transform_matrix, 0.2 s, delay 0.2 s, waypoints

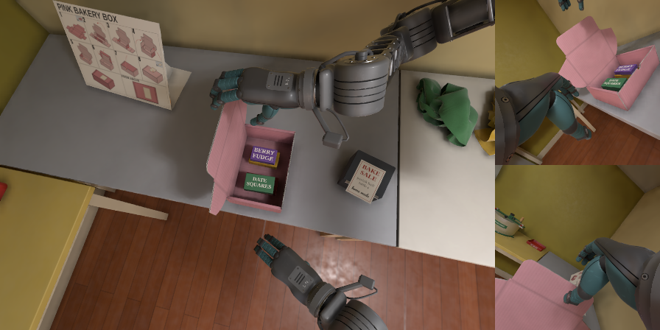R 641 43 1150, 58 -1 -82, 81 -2 58, 75, tips 15 2 125, 21 92 126, 3 92 126, -12 92 122. L 511 294 935, 32 -18 -93, -80 47 -37, 77, tips 15 -1 125, 21 -92 126, 4 -93 126, -13 -93 122. Base. Camera 541 273 1545, 14 -29 -95, -98 -18 -9
right matrix: 0.024 0.815 0.579 0.641 1.000 -0.020 -0.013 0.043 0.001 0.579 -0.815 1.150; gripper: 0.075; thumb: 0.015 0.002 0.125; index: 0.021 0.092 0.126; middle: 0.003 0.092 0.126; ring: -0.012 0.092 0.122
left matrix: -0.503 -0.801 0.324 0.511 -0.864 0.472 -0.176 0.294 -0.012 -0.369 -0.929 0.935; gripper: 0.077; thumb: 0.015 -0.001 0.125; index: 0.021 -0.092 0.126; middle: 0.004 -0.093 0.126; ring: -0.013 -0.093 0.122
base: 0.000 0.000 0.000

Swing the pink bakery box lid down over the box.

right matrix: 0.023 0.815 0.579 0.645 1.000 -0.017 -0.014 0.042 -0.002 0.579 -0.815 1.144; gripper: 0.072; thumb: 0.015 0.007 0.124; index: 0.021 0.087 0.126; middle: 0.004 0.087 0.126; ring: -0.012 0.087 0.122
left matrix: -0.509 -0.801 0.316 0.511 -0.861 0.478 -0.174 0.293 -0.012 -0.361 -0.933 0.935; index: 0.021 -0.093 0.126; middle: 0.004 -0.092 0.126; ring: -0.013 -0.092 0.122
